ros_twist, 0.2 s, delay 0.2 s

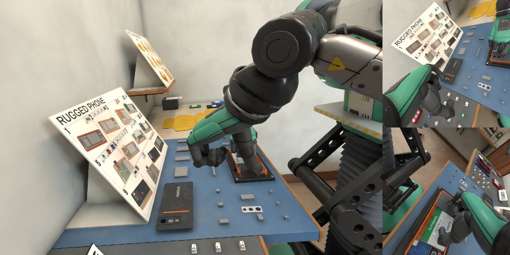R 296 -80 31, 0 -14 -99, -2 99 -14, 36, tips 15 12 112, 15 82 112, 6 44 74, -10 40 66, -21 39 60. L 402 201 164, -11 -11 -99, -75 66 1, 36, tips 15 -12 112, 15 -82 113, 7 -43 74, -10 -40 66, -22 -40 59. Base. Camera 446 508 349, 3 -95 -32, -100 0 -8

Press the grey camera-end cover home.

right_twist: {linear: {x: 0.000, y: 0.001, z: -0.029}, angular: {x: 0.00, y: 0.00, z: 0.00}}
right_gripper: {position: 0.036}
right_thumb: {thumb_x: 0.000, thumb_y: 0.000, thumb_z: 0.000}
right_index: {index_x: 0.000, index_y: 0.000, index_z: 0.000}
right_middle: {middle_x: 0.000, middle_y: 0.000, middle_z: 0.000}
right_ring: {ring_x: 0.000, ring_y: 0.000, ring_z: 0.000}
right_little: {little_x: 0.000, little_y: 0.000, little_z: 0.000}
left_twist: {linear: {x: 0.000, y: 0.000, z: 0.000}, angular: {x: 0.00, y: 0.00, z: 0.00}}
left_gripper: {position: 0.036}
left_thumb: {thumb_x: 0.000, thumb_y: 0.000, thumb_z: 0.000}
left_index: {index_x: 0.000, index_y: 0.000, index_z: 0.000}
left_middle: {middle_x: 0.000, middle_y: 0.000, middle_z: 0.000}
left_ring: {ring_x: 0.000, ring_y: 0.000, ring_z: 0.000}
left_little: {little_x: 0.000, little_y: 0.000, little_z: 0.000}
cmd_vel: {linear: {x: 0.000, y: 0.000}, angular: {z: 0.00}}
